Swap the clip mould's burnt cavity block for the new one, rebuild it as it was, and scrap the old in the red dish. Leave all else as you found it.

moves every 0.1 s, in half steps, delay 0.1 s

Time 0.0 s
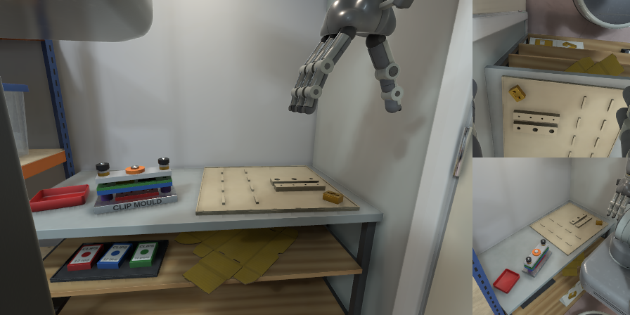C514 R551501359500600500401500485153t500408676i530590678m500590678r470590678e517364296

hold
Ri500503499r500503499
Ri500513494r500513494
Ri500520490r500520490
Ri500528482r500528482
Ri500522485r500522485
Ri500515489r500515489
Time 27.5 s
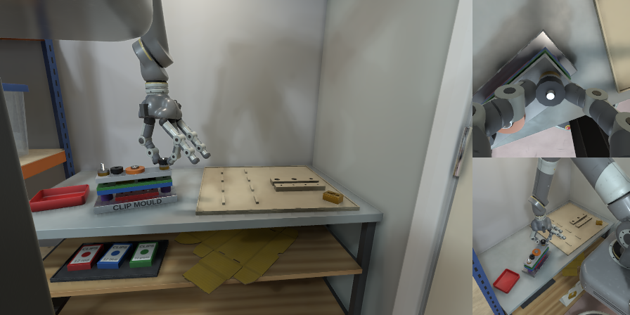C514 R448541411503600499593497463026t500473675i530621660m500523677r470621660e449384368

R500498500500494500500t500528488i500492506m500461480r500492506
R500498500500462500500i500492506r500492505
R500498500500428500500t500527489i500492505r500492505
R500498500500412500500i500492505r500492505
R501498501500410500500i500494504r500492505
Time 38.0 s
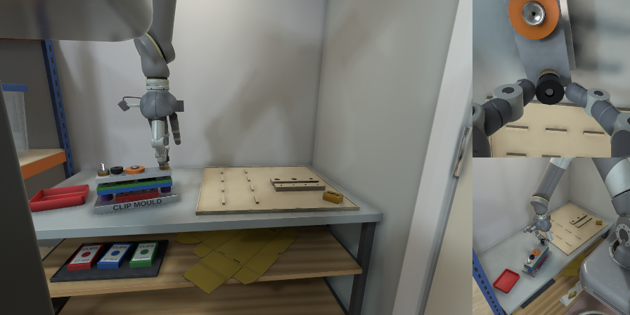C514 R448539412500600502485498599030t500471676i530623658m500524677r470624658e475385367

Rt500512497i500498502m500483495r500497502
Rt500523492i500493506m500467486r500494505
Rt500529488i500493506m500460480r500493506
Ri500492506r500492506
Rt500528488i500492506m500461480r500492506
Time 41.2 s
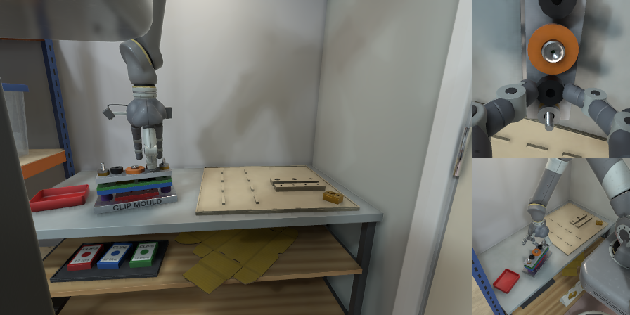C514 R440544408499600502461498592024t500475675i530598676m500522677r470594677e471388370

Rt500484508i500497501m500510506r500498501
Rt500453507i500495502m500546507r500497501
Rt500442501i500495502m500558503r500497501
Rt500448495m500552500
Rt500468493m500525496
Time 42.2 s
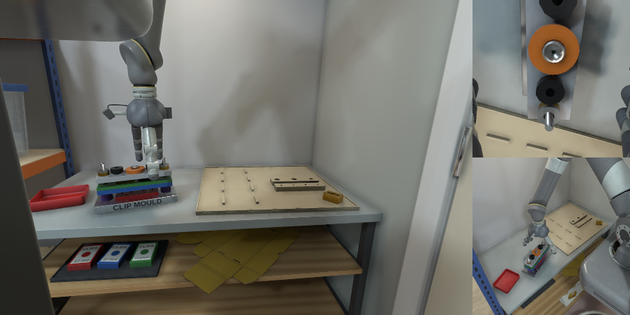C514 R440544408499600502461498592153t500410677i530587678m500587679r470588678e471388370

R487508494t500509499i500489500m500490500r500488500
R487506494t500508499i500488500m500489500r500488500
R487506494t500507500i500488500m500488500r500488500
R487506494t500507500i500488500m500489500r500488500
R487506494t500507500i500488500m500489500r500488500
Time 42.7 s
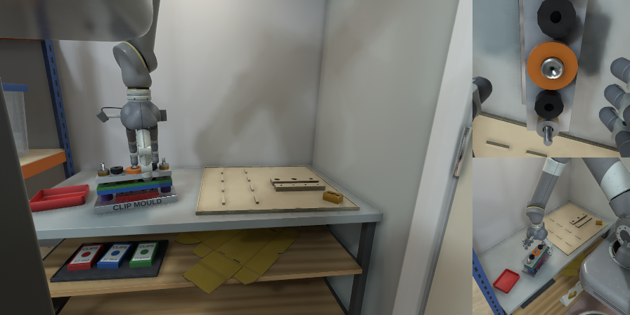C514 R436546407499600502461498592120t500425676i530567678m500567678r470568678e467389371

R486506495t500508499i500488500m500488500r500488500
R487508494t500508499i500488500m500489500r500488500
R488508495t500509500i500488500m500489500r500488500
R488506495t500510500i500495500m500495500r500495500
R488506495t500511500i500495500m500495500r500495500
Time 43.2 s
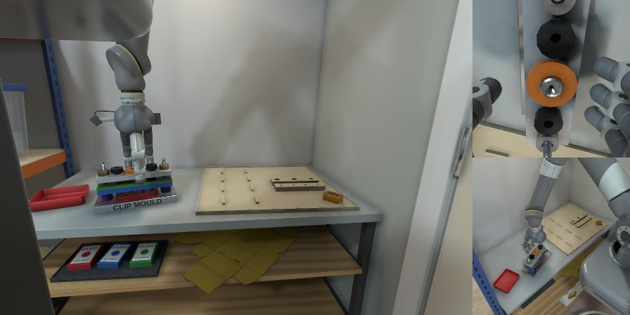C514 R432548405499600502461498592093t500435676i530550678m500552678r470550678e464390372

R488506495t500511500m500496500
R488506495497500500500t500511500
R491502498t500502500i500497500r500497500
Rt500511499i500492499m500492499r500492499
Rt500501500i500499500m500499500r500499500
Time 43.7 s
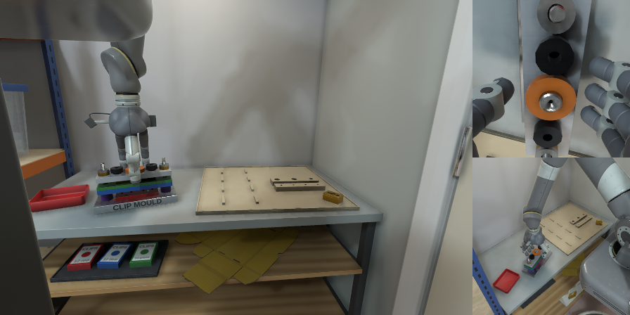C514 R430549404499600501461499592077t500447676i530546678m500547678r470546678e462391373

Rt500512499i500496500m500495500r500496500
Rt500503500i500496500m500496500r500496500
Rt500511500i500489500m500488500r500489500
Rt500503500i500498500m500498500r500498500
Rt500513498i500495499m500494499r500495499
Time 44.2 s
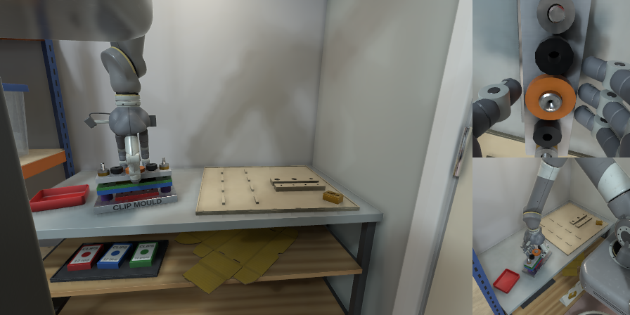C514 R430549404499600501461499592057t500458676i530537678m500537678r470537678e462391373

Rt500505500i500499500m500496500r500496500
Rt500502500m500498500r500499500
R500500500t500513497i500493499m500493499r500493499
Rt500525493i500487497m500488497r500488497
Rt500529490i500485496m500485496r500485496
Rt500528491
Rt500529490i500483496m500483496r500484496
Rt500529491
R500498500
R500494500
R500490500
R500480500e509488492
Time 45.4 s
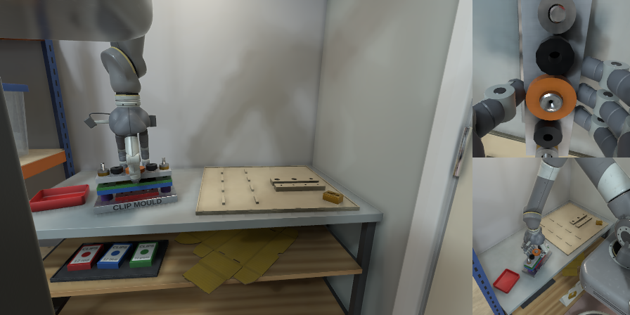C514 R430549404499600501461499592050t500463675i530535678m500535678r470535677e462391373

R500474500e512482489
R500470500e512480487
R500466500e510480485
R500464500e510480485
R500466500e510480485
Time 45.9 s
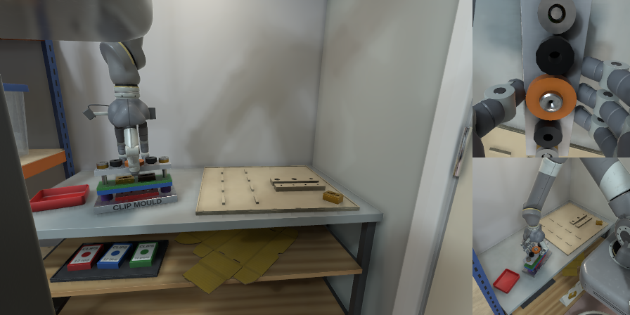C514 R430543404499600501461499592050t500463675i530535678m500535678r470535677e464387370

R501466499e510480485
R503462500e513478482
R511464502e519480482
R524470506500502500500e525486484
R540478512500504500500e533490487
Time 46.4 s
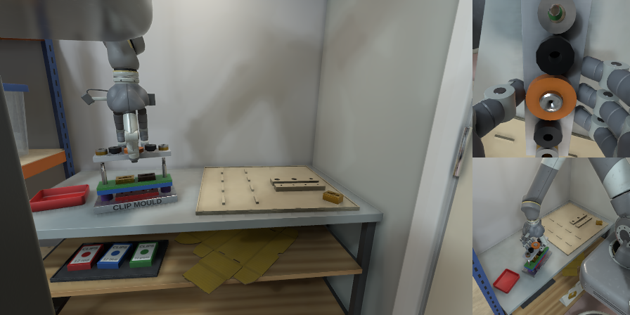C514 R431534405499600501461499592050t500463675i530535678m500535678r470535677e467381366

R558484516500506500500e540496488
R572490521500508500500
R581494523500510500500
R584496523500510500500
R584496523500510500500
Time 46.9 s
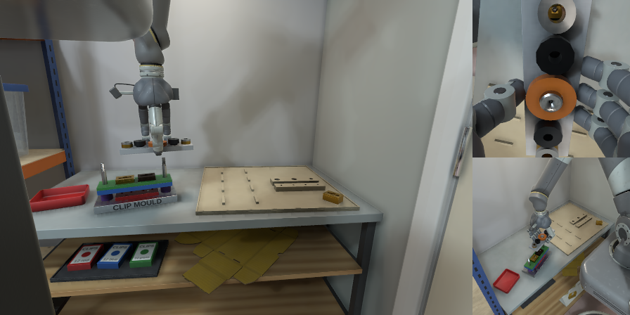C514 R448531410500600501467499594050t500463675i530535678m500535678r470535677e479380363

R585496522500510500500
R586496523501510499500
R585496524501510499500e549514487
R582494525500510500500e552518487
R584496523500510500500
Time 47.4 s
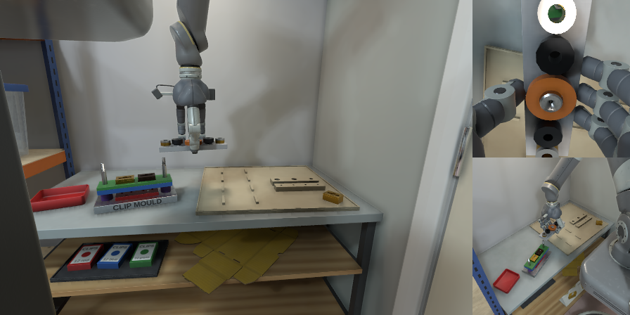C514 R471531416500600501476499597050t500463675i530535678m500535678r470535677e492383359

R584498523501510499500
R575506521501510499500
R566516519501508501500
R556528515500508500500
R543538511501508499500
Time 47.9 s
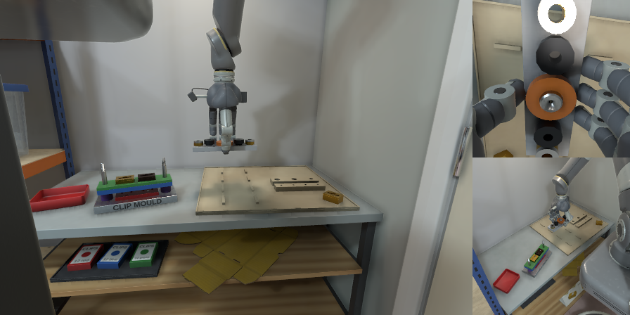C514 R493534422499600501485498599050t500463675i530535678m500535678r470535677e503389358

R527550508501508499500
R517558505501508499500
R509558502
R503550500
R499534499e506530511
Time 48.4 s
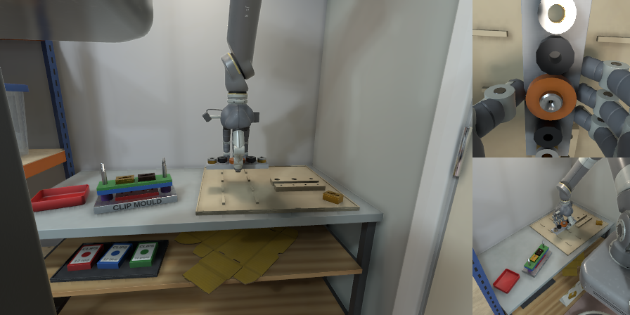C514 R501549425500600501492499600050t500463675i530535678m500535678r470535677e506402363

R499520499e507522507
R500508500e502510504
Re499502501
hold
hold
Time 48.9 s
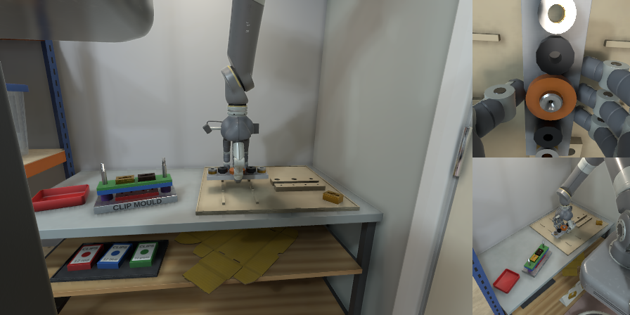C514 R501556425500600502492498600050t500463675i530535678m500535678r470535677e507407365

hold
hold
R500504500
R500514500
R500520500
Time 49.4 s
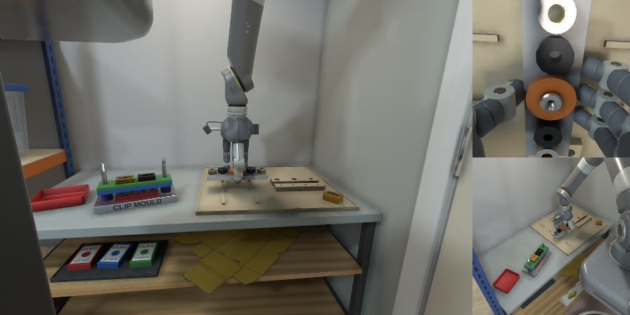C514 R501557425500600502492498600050t500463675i530535678m500535678r470535677e507407365

R500522500
R499518499
R500512500
R500508500
R499506499
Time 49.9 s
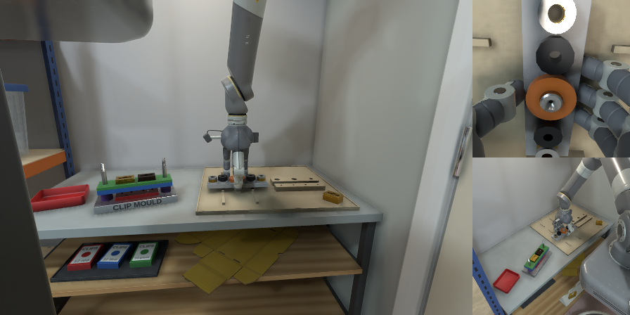C514 R501563425500600502492498600050t500463675i530535678m500535678r470535677e507412367

hold
hold
hold
hold
R500500500t500522494i500488498m500487498r500488498
R500502500t500508498i500496499m500496499r500496499
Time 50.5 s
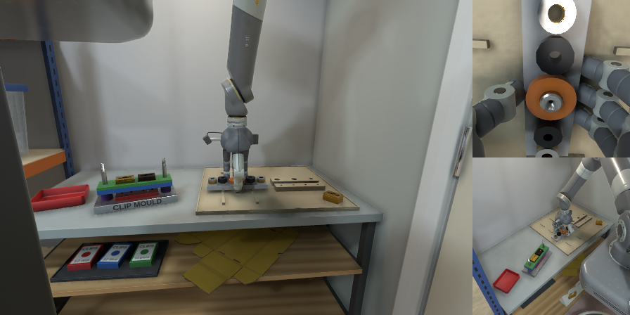C514 R501564425500600502492498600050t500463675i530535678m500535678r470535677e507413368

Rt500499500i500501500m500501500r500501500
Rt500498500i500502500m500502500r500502500
Rt500497500i500503500m500503500r500503500
R499498499t500496500i500504500m500504500r500504500
R499488499t500491500i500508500m500509500r500508500
R500474500
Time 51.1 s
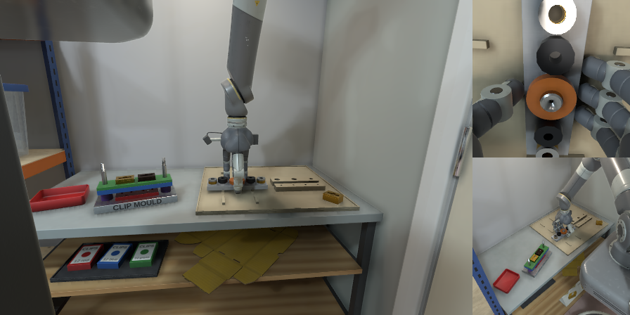C514 R501564425500600502492498600058t500458675i530540678m500540678r470540678e507414368

R500458500t500494500
R500448500i500503500r500503500
R500446500
R501450499
R501460499
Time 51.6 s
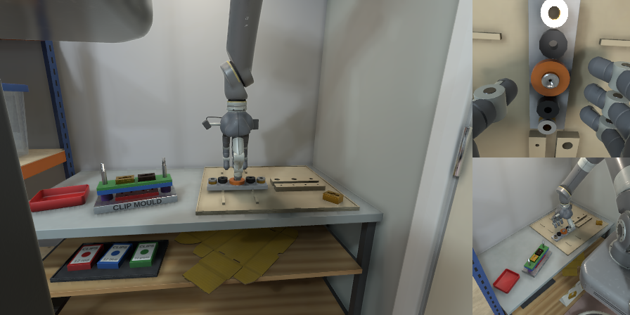C514 R501551425500600502492498600072t500452675i530546678m500546678r470546678e506404365

R500474500
R500488500
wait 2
Rt500500501
Rt500493503i500512502m500507502r500512502
Rt500481505i500535501m500521504r500535501
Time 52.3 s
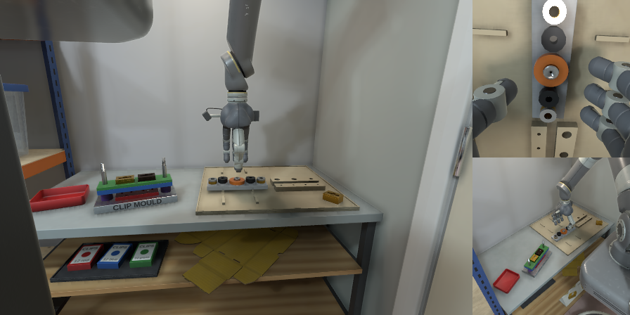C514 R501546425500600502492498600072t500451675i530546678m500546678r470546678e506400362

Rt500465502i500558492m500530502r500558492
Rt500463499i500554486m500532499r500554486
Rt500473496i500540482m500526496r500540482
Rt500487497i500520487r500520487
Rt500494497i500514489m500507498r500514489
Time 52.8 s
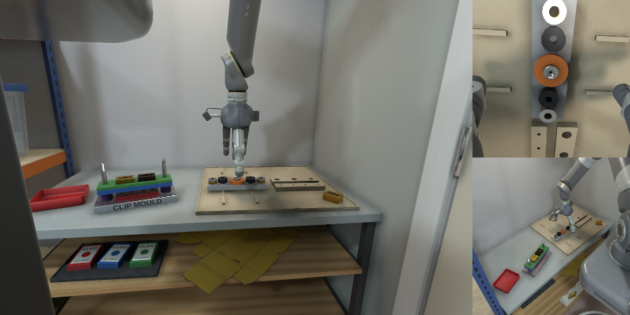C514 R501547425500600502492498600147t500413679i530610668m500584680r470610668e506400362

Ri500509493r500509493
R499496501t500502499m500496500
R497482500t500511500m500488500
R493466499t500511500m500488500
R477448493499496504500t500510499m500489499
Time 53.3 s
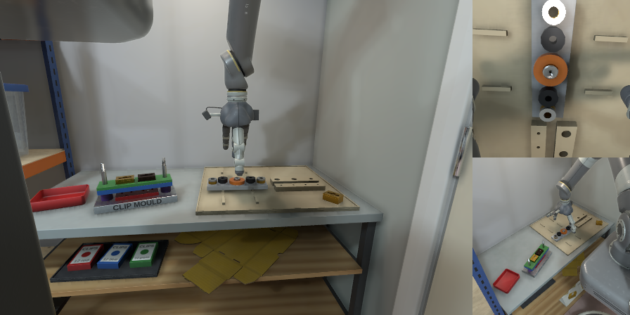C514 R501545425500600502492498600150t500412677i530625657m500585679r470625657e506399362

R454440486498490509500t500508499m500489499
R425450479498486511500t500507500m500489500
R399468472497486513500t500506500m500488500e492474488
R386486469497486513500t500507499m500487500e490488499
R383496469497484513500t500507499m500488500e486496507
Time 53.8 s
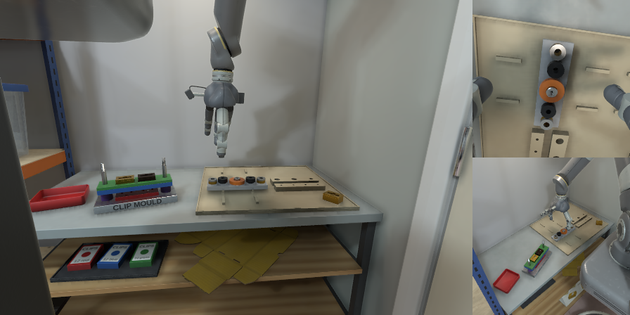C514 R484532420492600500483498599118t500425676i530625657m500567678r470625657e504389357

R383500469497484513500t500508499m500488500
R385500468495484514500t500509500m500488500
R386502469495484514500t500509500m500488495
R392504471497486513500t500510500m500488490
R412516476496488510500t500510500m500487483
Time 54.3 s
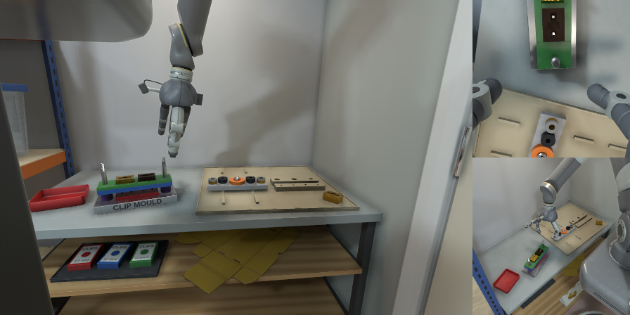C514 R448532411480598494467499594085t500437676i530625657m500545675r470625657e497389362

R435530483498490509500t500510500m500488487
R465536491t500510500m500496492
R490532496t500512493m500497497e505530515
R500518500t500512488m500497499e509520508
Rt500512485e504506501
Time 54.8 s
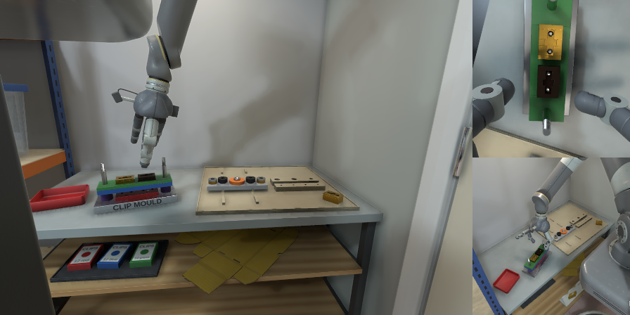C514 R436539407476597492462498592059t500451675i530625657m500533660r470625657e495395367

Rt500512488m500500501
Rt500507498i500498501m500493498r500498501
Rt500497502i500499500m500499500r500500499
Rt500499498i500501499r500501499
Rt500500496
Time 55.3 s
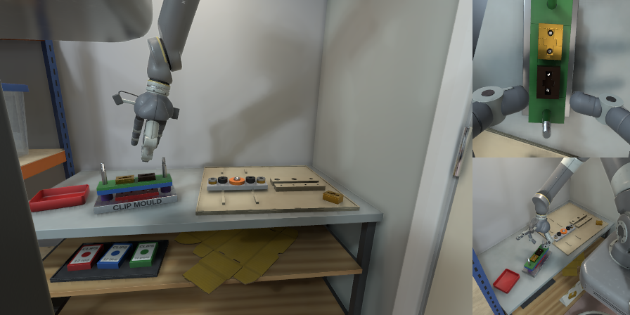C514 R436540407476597492462498592039t500465661i530623658m500527659r470623658e495396367

R499502499t500503497
R499514499t500503499
R500526500m500501500
R500540500t500502500
R500548500
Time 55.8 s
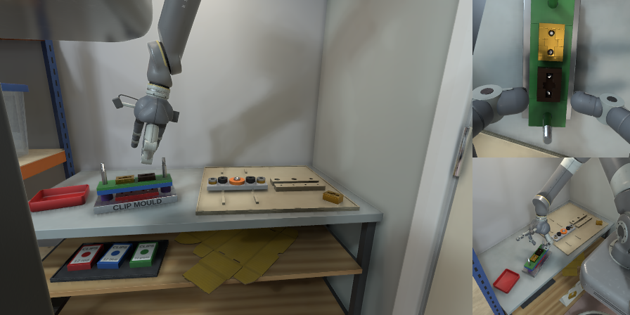C514 R436543407476597492462498592040t500467658i530625656m500529660r470625656e495398368

R500544500
R500534500500500500500
R500524500
R500518500
R500510500
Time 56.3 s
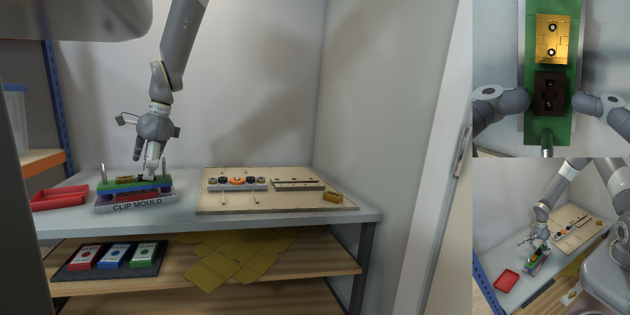C514 R436553407476597491462499592039t500468658i530625656m500530660r470625656e493406372

hold
hold
Rt500504500m500496500
Rt500512500m500488500
Rt500512500
Rt500503500m500492500
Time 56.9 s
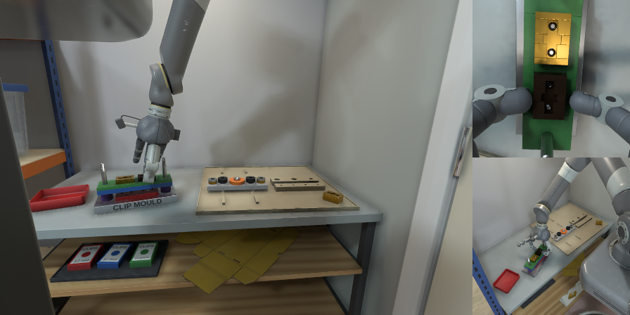C514 R436555407476597492462498592028t500473658i530625656m500524660r470625656e493407373

Rt500501497i500497503m500494496r500497503
Rt500507493i500494506m500483489r500493506
Rt500515490i500493506m500474483r500493506
Ri500492506m500476485r500493506
Rt500518492i500492506m500474486r500492506
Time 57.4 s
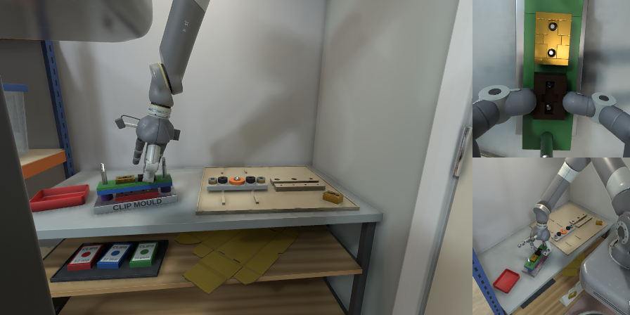C514 R436555407476597492462498592025t500473657i530620661m500521658r470620661e493407373

Ri500492506r500492506
R501502501i500492505r500492506
Ri500492505m500473485r500492505
Ri500492505
R500500500i500492505r500497502
